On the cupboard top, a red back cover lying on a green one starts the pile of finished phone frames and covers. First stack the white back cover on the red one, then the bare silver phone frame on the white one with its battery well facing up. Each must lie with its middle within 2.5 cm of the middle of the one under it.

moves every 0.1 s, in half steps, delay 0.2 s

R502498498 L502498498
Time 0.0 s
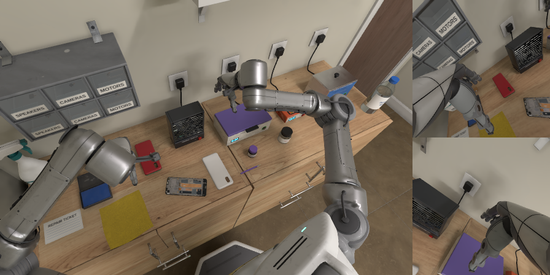C557 R518665405500600500457500590104t509490633i525612635m507613635r489613631e611652379 L442657332500600500543500410104t509510633i525388635m506387635r489387631e394640255

hold
Rr500489501
Rr499455493
Ri501500500r499437468
Rr500447443
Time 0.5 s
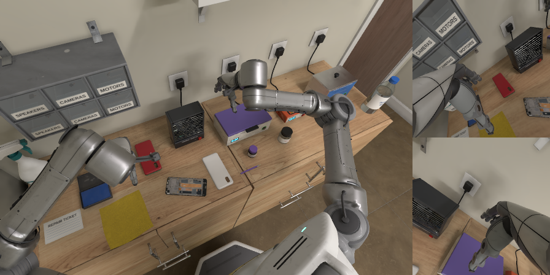C557 R518665405500600500457500590104t509490633i525612635m507613635r489611632e611652379 L442657332500600500543500410104t509510633i525388635m506387635r489387631e394640255

Rr500476450
hold
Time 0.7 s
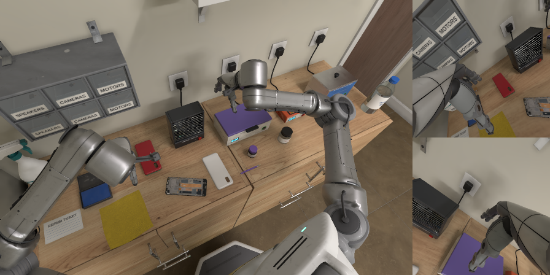C557 R518665405500600500457500590104t509490633i525612635m507613635r488567622e611652379 L442657332500600500543500410104t509510633i525388635m506387635r489387631e394640255

Rr501500492
hold
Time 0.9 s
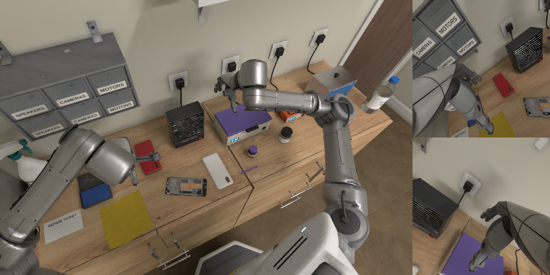C557 R518665405500600500457500590104t509490633i526612635m507613635r488543580e611652379 L442657332500600500543500410104t509510633i525388635m506387635r489387631e394640255

R502496498r501500499 L502496498
R502490498e498494500 L502490498e500494502
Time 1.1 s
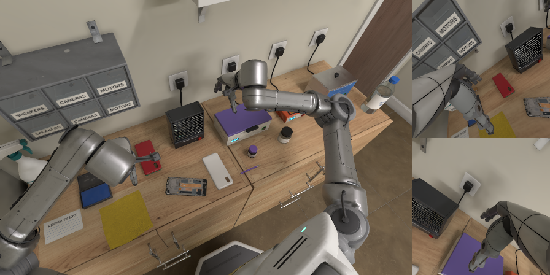C557 R518665405500600500457500590104t509490633i526612635m507613635r489543572e611652379 L442657332500600500543500410104t509510633i525388635m506387635r489387631e394640255

R502480498e498484500 L502480498e500484502
R502472498e498474500 L502472498e500474502
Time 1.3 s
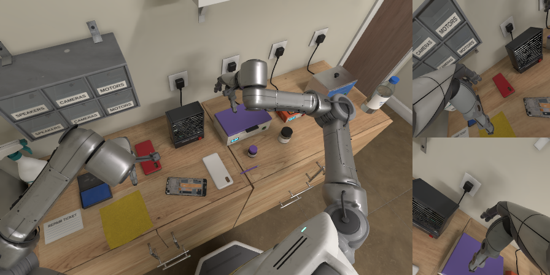C557 R518665405500600500456500590104t509490633i526612635m507613635r489543572e610652379 L442657332500600500543500410104t509510633i525388635m506387635r489387631e394640255

R502464498e498468500 L502464498e500468504
R502456500e496462500 L502456500e500464504
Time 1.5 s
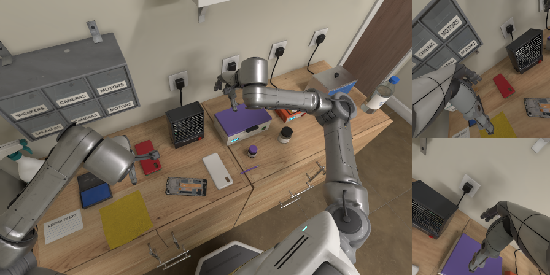C557 R518662405500600500456500590104t509490633i526612635m507613635r489543572e611650379 L442655332500600500543500410104t509510633i525388635m506387635r489387631e394638255

R502454500e494462501 L502454500e501464506
R502452498e494462501 L502454498e500462504
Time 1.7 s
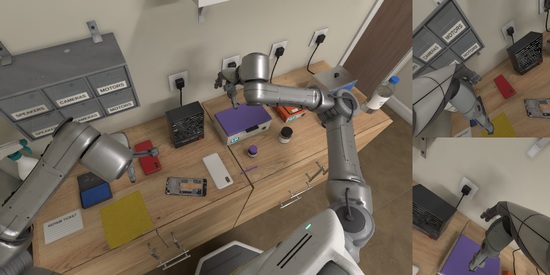C557 R518658405500600500456500590104t509490633i526612635m507613635r489543572e611646379 L442650332500600500543500410104t509510633i525388635m506387635r489387631e394634255

R500456498e496462500 L502456498e500462504
R502462498e498464500 L502462498e500464502
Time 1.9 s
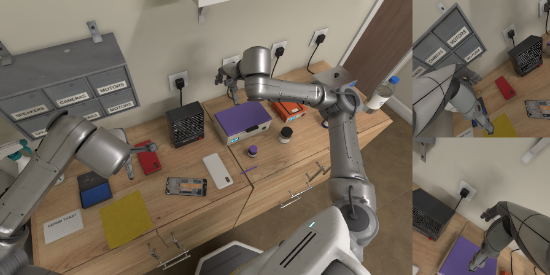C557 R518653405500600500457500590104t509490633i526612635m507613635r489543572e610642379 L442646332500600500543500410104t509510633i525388635m506387635r489387631e394630255

R502462498e498464500 L502462498e500466502
R502464498e498468500 L502464498e500468502
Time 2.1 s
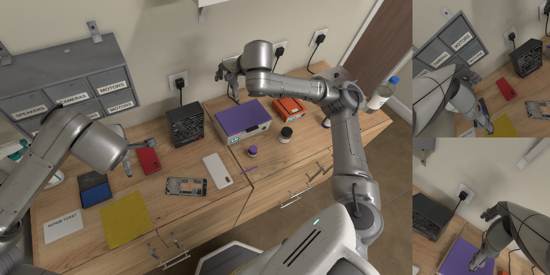C557 R518649405500600500456500590104t509490633i526612635m507613635r489543572e610638379 L442641332500600500543500410104t509510633i525388635m506387635r489387631e394626256

R502466498e496472500 L502466498e500470504
R502466498e496470500 L502466498e498470504
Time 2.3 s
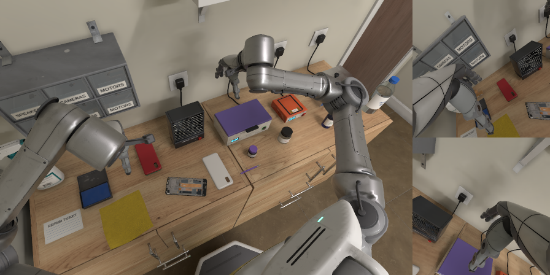C557 R518645405500600500456500590104t509490633i526612635m507613635r489543572e610634379 L442637332500600500543500410104t509510633i525388635m506387635r489387631e394622255

R502460498e498462500 L502460498e500464504
R502458498e498462500 L502458498e500462502
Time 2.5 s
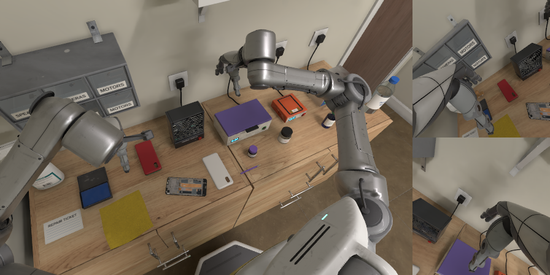C557 R518642405500600500457500590104t509490633i526612635m507613635r489543572e610630379 L442634332500600500543500410104t509510633i525388635m506387635r489387631e394618255

R502458498e496464500 L502458498e500464504
R502460498e496464500 L502460500e500464504
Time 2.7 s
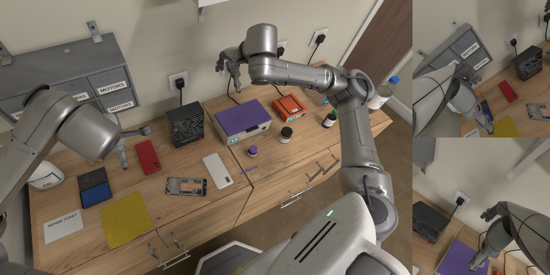C557 R518639405500600500457500590104t509490633i526612635m507613635r489543572e610626379 L442631332500600500543500410104t509510633i525388635m506387635r489387631e394614256

R502464500e498466500 L502464500e500466502
R502466500e498470500 L502466498e500470502
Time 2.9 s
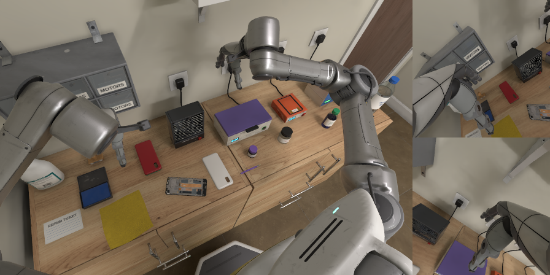C557 R518633405500600500456500590104t509490633i526612635m507613635r489543572e610622379 L442625332500600500543500410104t509510633i525388635m506387635r489387631e394610256

R502466498e496470500 L502466498e498472502
R502464498e496468500 L502464498e498468504
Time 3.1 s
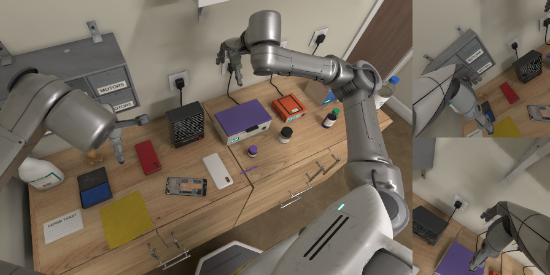C557 R518630405500600500456500590104t509490633i526612635m507613635r489543572e610618379 L442623332500600500543500410104t509510633i525388635m506387635r489387631e394606256

R502458498e496462500 L502458498e498462502
R502454498e496458500 L502454498e500458502
